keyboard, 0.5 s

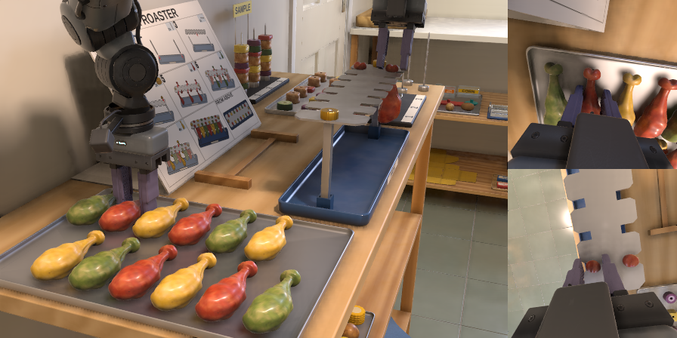R 263 226 1147, -12 94 -32, -93 1 37, 33. L -172 377 818, 0 100 0, 91 0 -41, 32. Base. Camera 397, 0 36 93, 100 0 0

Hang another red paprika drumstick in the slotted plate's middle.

R> a16 r26 s21 L> d6 r37 s1 i3 l1 x4
